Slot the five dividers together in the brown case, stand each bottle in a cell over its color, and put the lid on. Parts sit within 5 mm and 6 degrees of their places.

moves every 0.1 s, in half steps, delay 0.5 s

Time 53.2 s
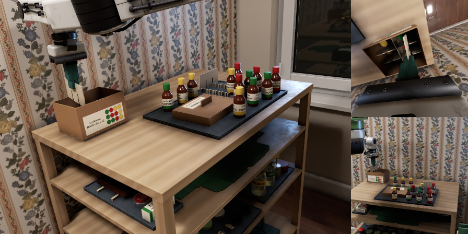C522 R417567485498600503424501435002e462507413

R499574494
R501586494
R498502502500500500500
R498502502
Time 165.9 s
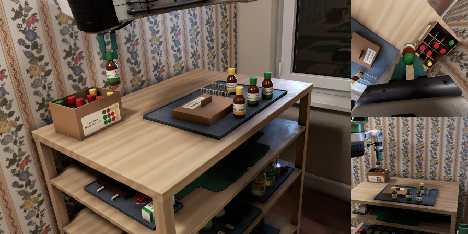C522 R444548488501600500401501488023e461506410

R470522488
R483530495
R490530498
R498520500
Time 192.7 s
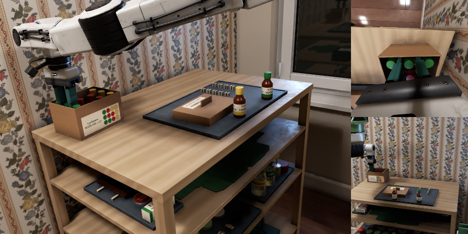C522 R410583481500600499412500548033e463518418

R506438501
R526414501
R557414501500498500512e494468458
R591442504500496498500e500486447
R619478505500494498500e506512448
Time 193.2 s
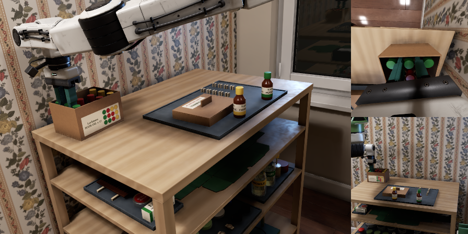C522 R410583481500600499412500548030e463518418

R636500505500494498500e509526455
R640502505500494500500
R638500505498494498500
R637500507498494498500e506518491
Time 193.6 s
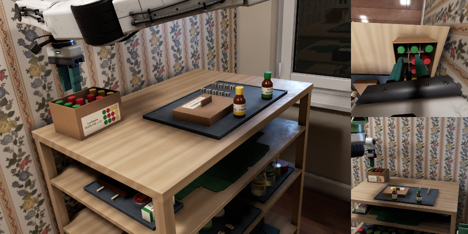C522 R418566482499600500412500547030e462512413

R637500507500494498500e499492494
R640502505500494498500e497492504
R638502505498494498500e498504522
R639502507498494498500e493490535
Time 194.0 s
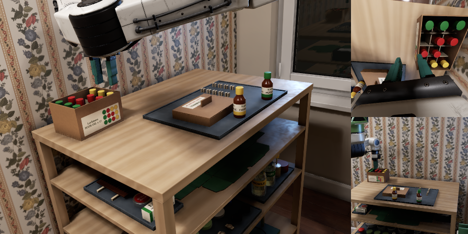C522 R446565483499600500410499544042e463515403

R639500507500494498500e493488547
R638500505500494498500e496500560
R637500507500494498500e501516578
R637500507500494498500e500498592
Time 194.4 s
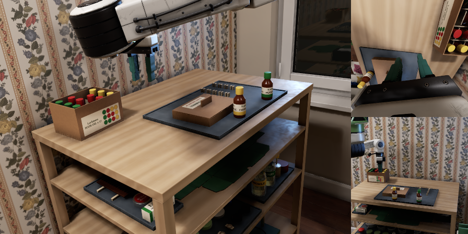C522 R474565484499600500408499540042e464516402

R638500505500494498500e506482611
R634500504498494498500e517494622
R613502504498494498500e525510611
R589506504
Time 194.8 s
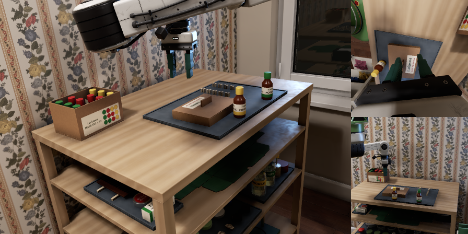C522 R502565485499600500407500536042e463515411

R563514502500498500500
R542524502
R522530502
R510532500
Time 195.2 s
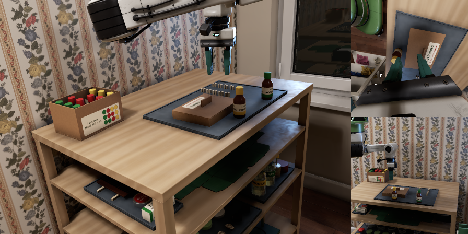C522 R530565486500600500405500532042e464514434

R504522501
hold
hold
hold
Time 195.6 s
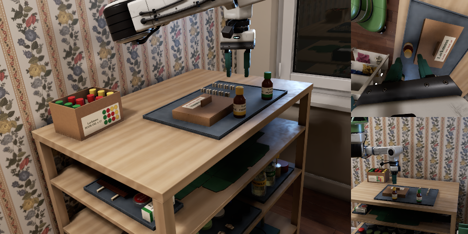C522 R542569487500600499405500530042e469518448

hold
R498510498
R497524495502500500500
R499530496
R500530498
R500528500
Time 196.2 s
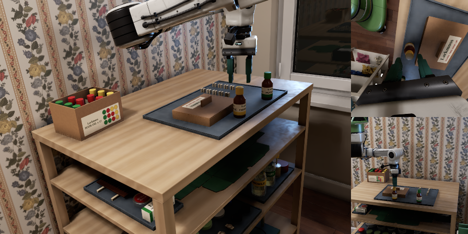C522 R543573487500600499405500530042e470521449

R500526500
hold
hold
R500500500
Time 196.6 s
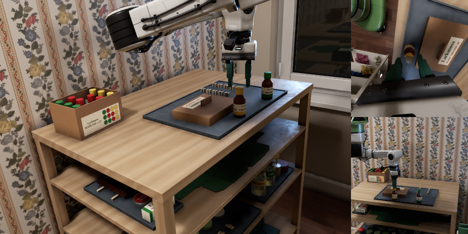C522 R542577486500600500405500530042e470523447

R500500500500500500460
R500500500500500500460
R500500500500500500460
hold
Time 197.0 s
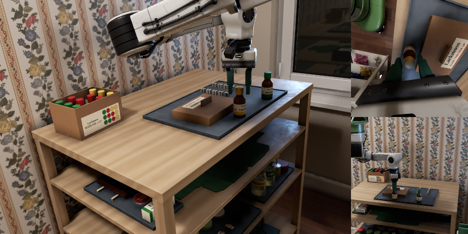C522 R542582486500600500405500530042e470526446

R500500500500500500464
hold
hold
hold
hold
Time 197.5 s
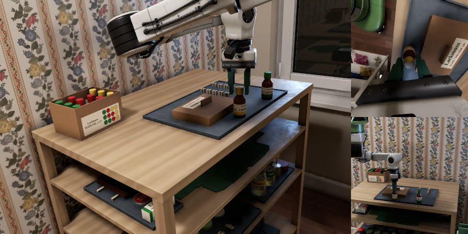C522 R542582486500600500405500530031e470526446

hold
R502470498
R502440498e493464515
R500410500
R498394502e487420524
R490388500e481396513
R477394502500498500500e481406492
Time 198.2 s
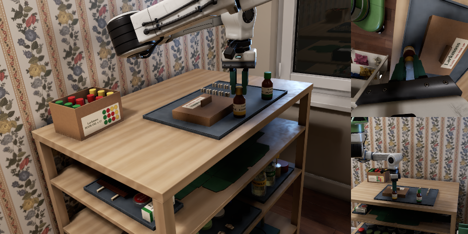C522 R542582487500600500405500530023e470526446

R452420507500488500500e479440461
R424452511500478500500e473470429
R403478515500474500500
R393492515500472500500
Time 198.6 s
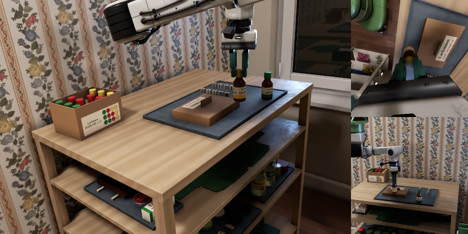C522 R542565487500600500405500530023e469515450

R389500516500472500500
R387500516500474500500
R387500516500474502500e494494440
R387500516500472502500e496492450
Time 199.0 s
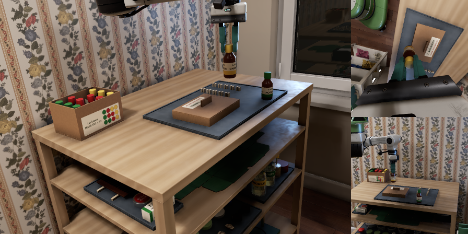C522 R532548488500600500403500523023e464501443

R389498517500472502500e499500465
R389498517502472500500e501514474
R389498517502472500500e501508484
R387500516500472500500e500500490
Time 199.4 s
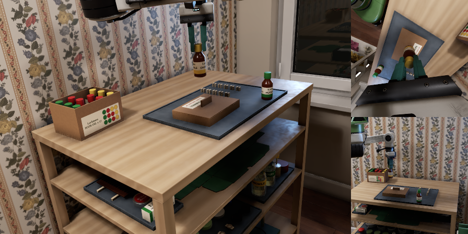C522 R510548491501600500400501503023e461502425

R388498518500474502500e500494502
R388498518500474502500e499486506
R388500518500472502500
R388498518502472502500
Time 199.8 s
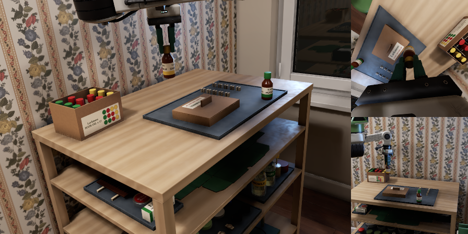C522 R486547495500600500401500483023e461502417

R390498519502472502500e500482531
R388498518502472500500e501476537
R388498518500474500500e503476547
R393500517500474502500
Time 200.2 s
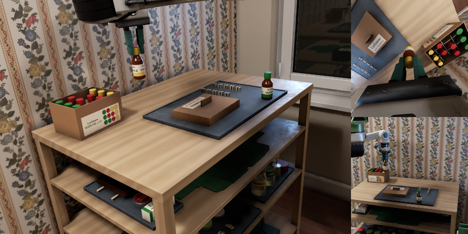C522 R462548498501600500407501464023e461502416

R415500516500476502500
R440502513502480502500
R461512511502488502500
R472522509
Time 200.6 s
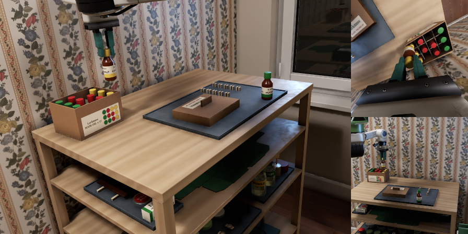C522 R439548501501600500416501446023e461498422

R480530506
R489532504
R498522502
hold
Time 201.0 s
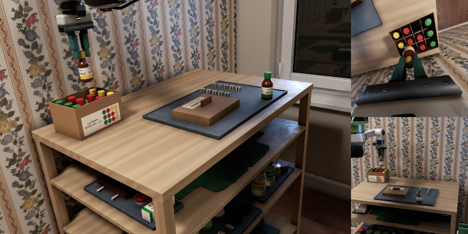C522 R420548504501600500426501432023e462496433

hold
hold
hold
R500516502498500500500
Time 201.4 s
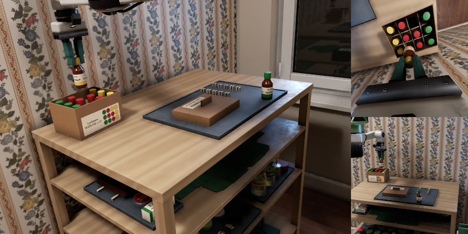C522 R415554505500600501428501431023e463499437

R498534502
R497548504
R498546502
R500542502
R500540500
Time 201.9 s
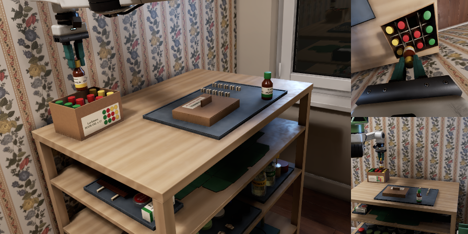C522 R416555505500600501428500431023e463500437

R500548500e503516505
R500558498
R500556498
R502548500
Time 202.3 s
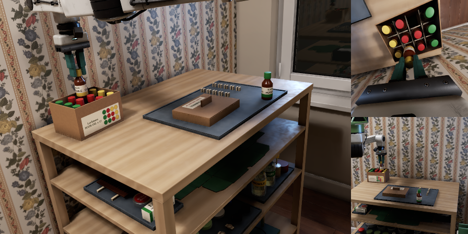C522 R415564506500600500428500431023e464504439

R502534500
R500524500
R500512500
hold
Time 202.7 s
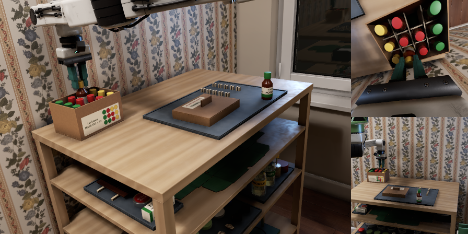C522 R415574505500600500428500431023e464509440

hold
R500500500500500500510
R500500500500500500507
hold
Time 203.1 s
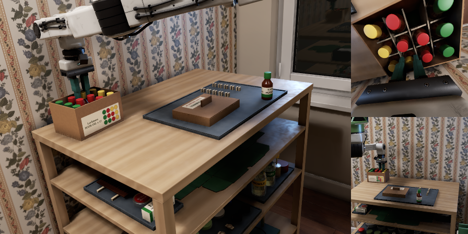C522 R415583505500600500428500431023e465513441

hold
hold
hold
hold
hold
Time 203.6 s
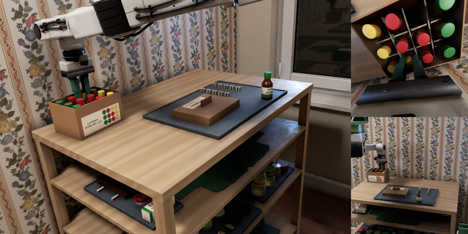C522 R415583505500600499428500431023e466513442

R500468500
R504438499
R526414501
R556416507500500500512
R592442510e487478451
R620476512e491494453
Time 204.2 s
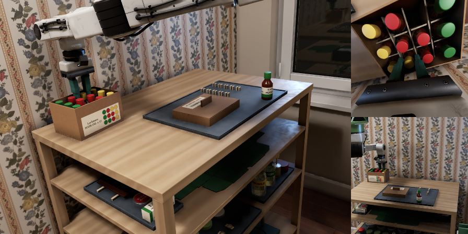C522 R415583505500600499428500431030e466513441

R634498513e496512467
R638502515e500516482
R638502515e501514494
R638502513e502512502
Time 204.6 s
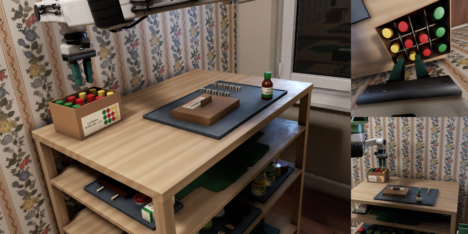C522 R420568506500600500428500431030e463507435

R636500515e503510515
R638500515e505512525
R638502515e509514538
R636500513e511512547
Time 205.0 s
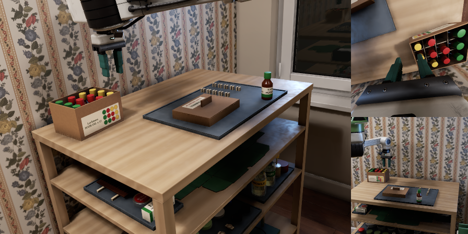C522 R446565509499600500428499431042e462507428

R636500515e513510556
R636500515e518510565
R636500515e524510574
R634500513e531512580
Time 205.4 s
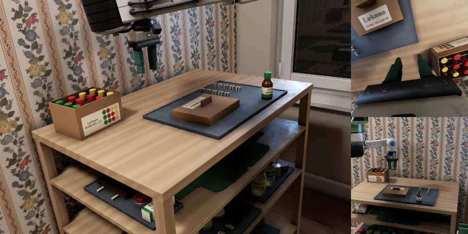C522 R474565512499600500428499431042e462510430

R634500513e536508585
R634500514
R636500515
R636498515
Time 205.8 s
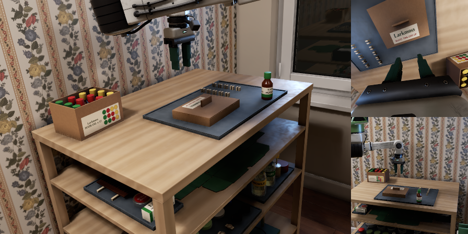C522 R503565515499600500428499431042e465512442

R634498514
R628500513e576502589
R608502511e567500571
R582506508e557502552
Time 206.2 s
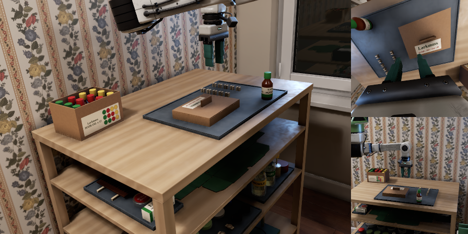C522 R531565518499600500428499431042e473513460

R556514505
R536524503
R520530502
R510532500
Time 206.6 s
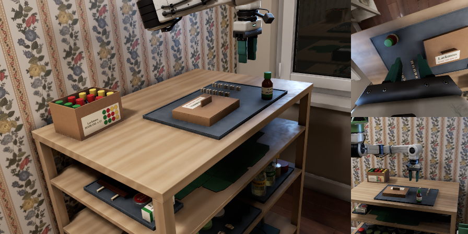C522 R558565521500600499428499431042e488515480

R504522501
hold
hold
hold
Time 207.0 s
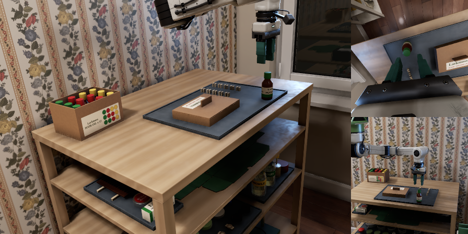C522 R572568522500600500428499431042e497517488

hold
R502510500
R502524500
R502532500
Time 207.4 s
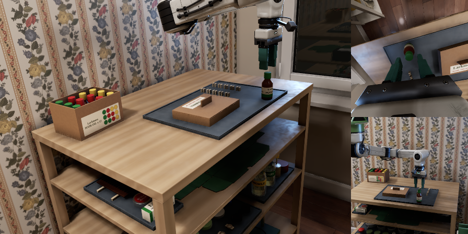C522 R573573522500600500428500431042e499520488

R500530498
R500528498
R500524500e497508495
R500514500e496502497
R500504500e498498500
hold
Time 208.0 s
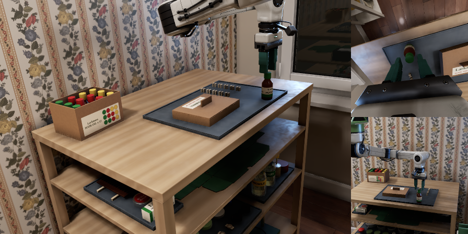C522 R573577522500600500428500431042e499522487

R502500500502500500460
R500500500502500500460
R500500500500500500460
hold
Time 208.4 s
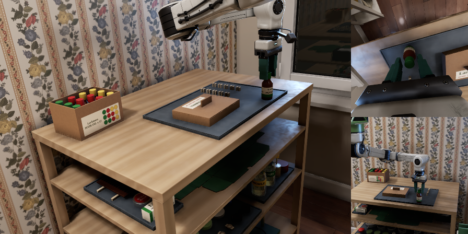C522 R573582522500600500428500431042e499524486

R500500500500500500462
hold
hold
hold
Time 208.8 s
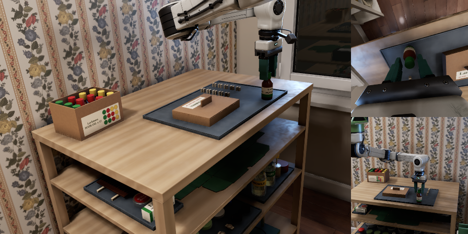C522 R574582522500600500428500431042e499524487

hold
hold
R500470500
R500440500
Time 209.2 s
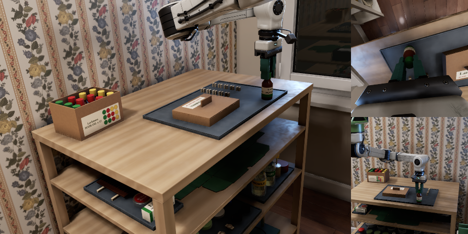C522 R573582522500600500428500431023e499524486

R500410500
R500396498e497442516
R493388496e491428513
R479394494e476414499
R448418485e456430475
R418448480e435456448
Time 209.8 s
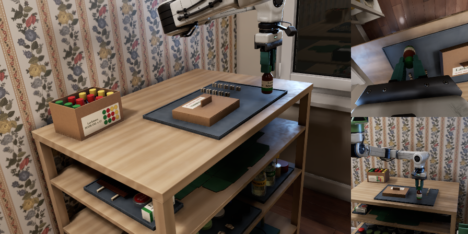C522 R573574522500600500428500431023e499521487

R399476474e423484427
R393490473e425500418
R391498472e428502410
R391500472e431476405
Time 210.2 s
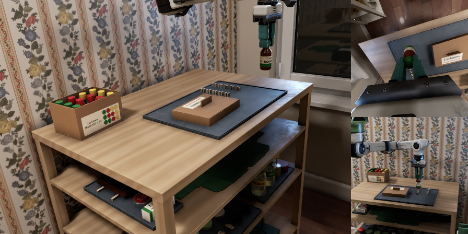C522 R570552521500600501428500431023e496507489

R391502472e438472402
R392498470e450484404
R392498470e458496404
R392500470e464504405
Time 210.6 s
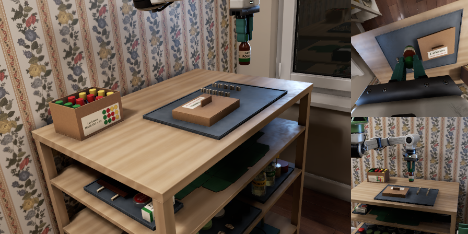C522 R549547516500600500428500431023e482502475

R391500472e471502409
R391498472e478500414
R391496472e484498417
R391500472e487504420
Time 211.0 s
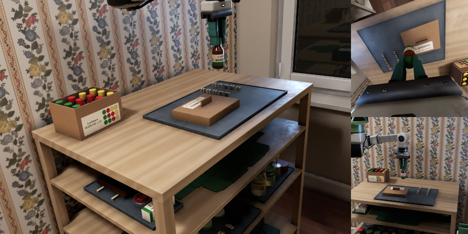C522 R527548510500600500428500431023e469498455

R391500472500500500500e492500427
R391500472e496512438
R391498472e499524445
R391500472e501524455
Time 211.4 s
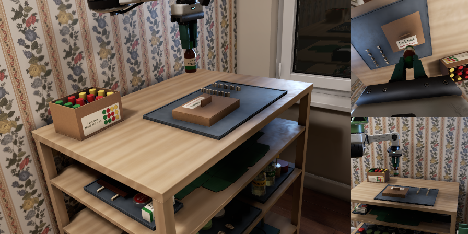C522 R504547504500600500428500431023e462499436

R391498472e502520460
R391498472e502514468
R391498472e502512478
R391498472e501502484
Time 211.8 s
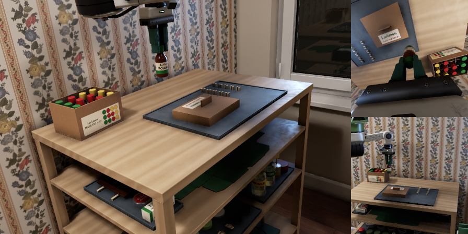C522 R481548498501600500428501431023e461500420

R393500473e500498488
R395498473e501498496
R411500476e500496502
R430506482
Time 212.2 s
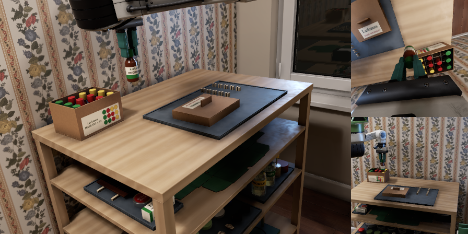C522 R458548492501600500428501431023e461505412

R451516488
R467522493
R482530496
R490530498
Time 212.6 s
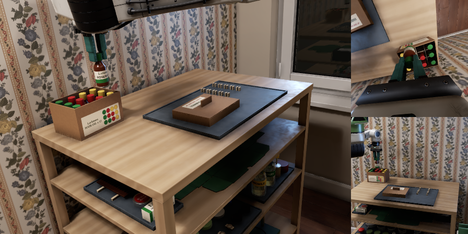C522 R436548486501600500428501431023e461505409

R496520499
hold
hold
hold
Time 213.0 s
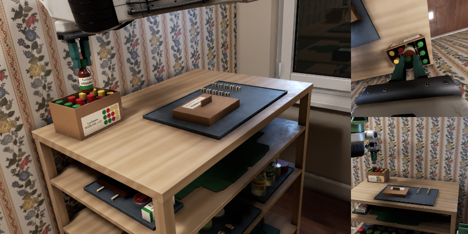C522 R426552484500600500428500431023e461506410

hold
R502516500
R502534500
R504546499
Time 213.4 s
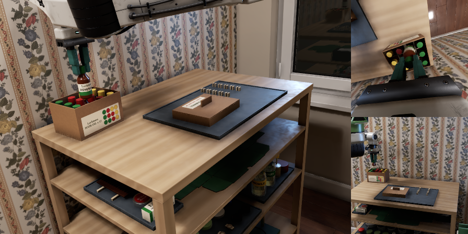C522 R425556484500600500428500431023e461508410

R505544497e503520495
R502542498e503516496
R500540498
R500548500
R500558500
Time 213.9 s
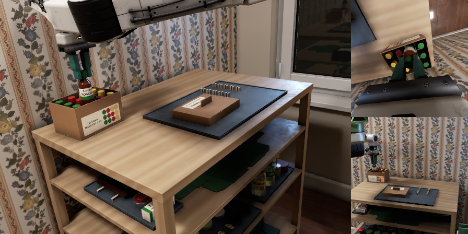C522 R425560484500600500428500431023e462510410

R500556500
R500546500500500502500
R500534500
R502524500
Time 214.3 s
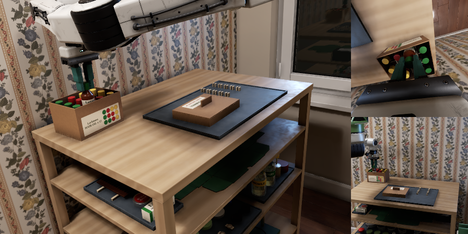C522 R426570483500600500428500431023e462514410

R502512498
hold
hold
R500500500500500500510
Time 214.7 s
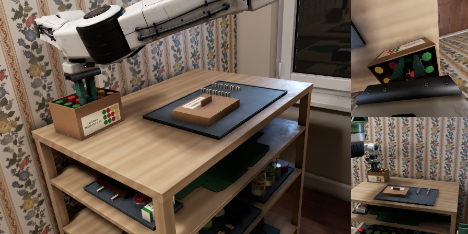C522 R426581483500600500428500431023e464521410

R500498500500500500507
hold
hold
hold
hold
